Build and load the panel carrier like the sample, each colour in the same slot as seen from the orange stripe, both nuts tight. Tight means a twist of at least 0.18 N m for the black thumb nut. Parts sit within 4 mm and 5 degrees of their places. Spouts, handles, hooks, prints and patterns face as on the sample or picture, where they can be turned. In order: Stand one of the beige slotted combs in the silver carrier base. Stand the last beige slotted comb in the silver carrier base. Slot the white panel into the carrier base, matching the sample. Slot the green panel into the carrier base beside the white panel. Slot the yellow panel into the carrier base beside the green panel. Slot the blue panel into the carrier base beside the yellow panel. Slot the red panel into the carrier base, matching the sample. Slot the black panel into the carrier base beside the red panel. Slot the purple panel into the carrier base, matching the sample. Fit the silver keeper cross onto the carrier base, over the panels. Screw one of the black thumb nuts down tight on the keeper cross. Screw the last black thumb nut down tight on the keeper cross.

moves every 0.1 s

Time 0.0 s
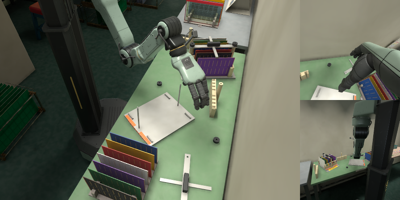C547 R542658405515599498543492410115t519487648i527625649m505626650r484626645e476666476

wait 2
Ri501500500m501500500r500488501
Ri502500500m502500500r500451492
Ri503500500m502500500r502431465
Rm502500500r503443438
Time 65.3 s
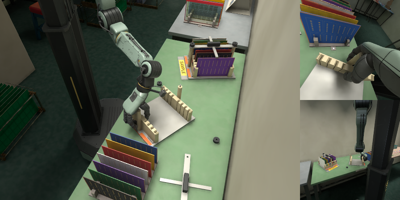C547 R487710409519598499414516452042t519522648i532587650m507580648r486550571e452630497

Rt501500500i499502500m501507501r500499506
R500498500t500497500i499505500m501508501r500499506
R500494500t500495500i500506500m500507501r500499504
R500489500t500497500r500499502
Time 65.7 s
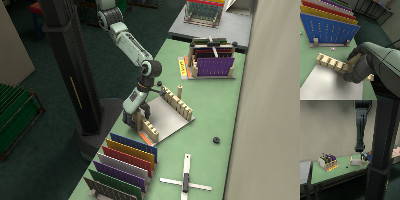C547 R487709409519598499414516452051t519520649i531592650m508591650r487549579e452630497

R500480501m500503500
R500469501r500500501
R500461500
R500455500
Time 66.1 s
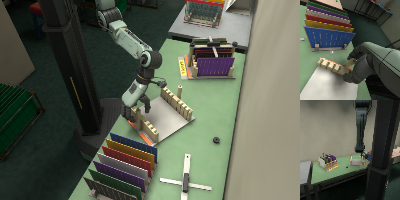C547 R487696409519598499414516452055t519519648i531593650m508593650r486549580e451631499

R500455499
R500458499
R500465499
R500476500
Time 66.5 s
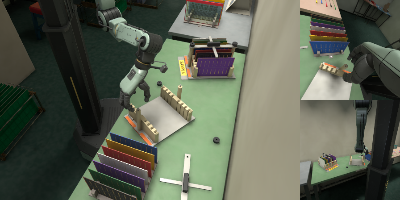C547 R486678409519598499414516452055t519519648i531593650m508594650r486549580e451630498

R500487500
R501495500
hold
R500500500
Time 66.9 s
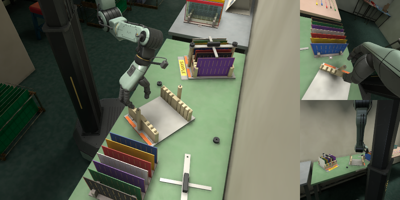C547 R487674409519598499414516452055t519519648i531593650m508594650r486549580e452630498

hold
Rt500499501i499501501m500499500
Rt500492501i498509502m499489496
Rt500481501i494520501m498469476
Rt500474499i493522499m499463453
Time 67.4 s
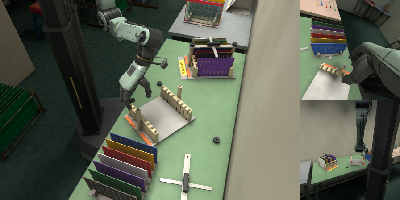C547 R487674409519598499414516452064t519505650i526609652m506568633r486549580e452630498

Rt501477498i493521497m501477455
Ri494512497m501491472
Rt500495499m501499487
Ri499501500m500499493
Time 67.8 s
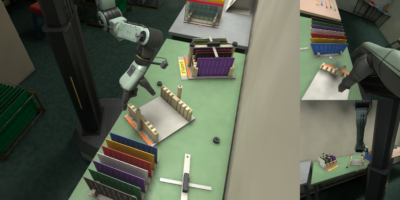C547 R487674409519598499414516452083t520487648i519625648m508553592r486549580e452630498

Rm500500496
hold
B500500504
B500500511
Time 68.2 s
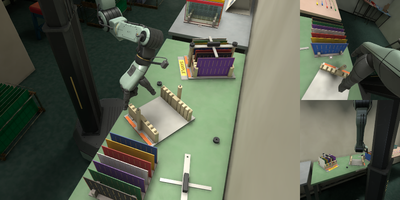C547 R487674410519598500414516451082t520487648i520623649m508553590r486549580e452630498

B500500519
B500500526
R501500501 B500500532
B500500539
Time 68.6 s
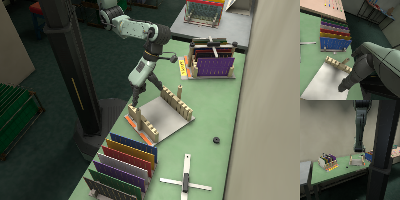C547 R497674417519598501419516444082t520487648i520623649m508553590r486549580e454630501

B500500545
B500500550
B500500554
B500500559
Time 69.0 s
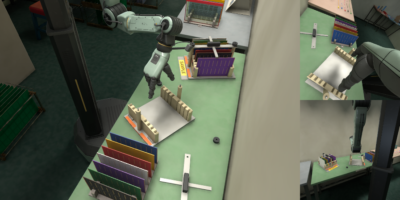C547 R513674431518598504429516432082t520487648i520623649m508553590r486549580e457630507

B500500562
B500500564
R500500501 B500500565
B500500566
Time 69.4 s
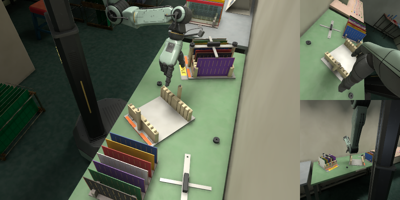C547 R529674453517598508444516419082t520487648i520623649m508553590r486549580e459630516

B500500566
R500499500 B500500564
B500500562
B500500560
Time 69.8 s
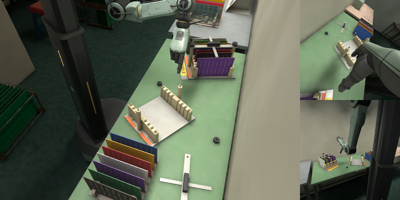C547 R541674478515598511461516409082t520487648i520623649m508553590r486549580e460630525

B500500557
B500500552
B500500547
B500500541
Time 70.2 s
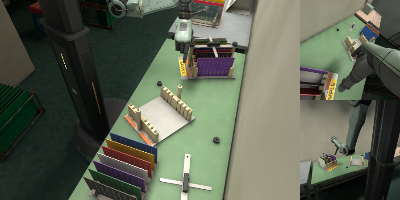C547 R546674498513598513476516404082t520487648i520623649m508553590r486549580e459630533

R500500499 B500500534
B500500528
B500500522
B500500514
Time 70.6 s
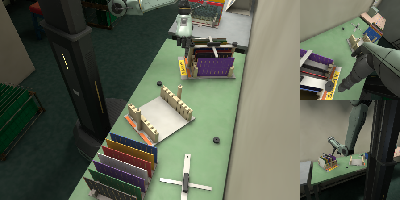C547 R548674509512598514484516403082t520487648i520623649m508553590r486549580e458630537

R500500499 B500500506
B497500500
B490500494
R499500499 B482500488
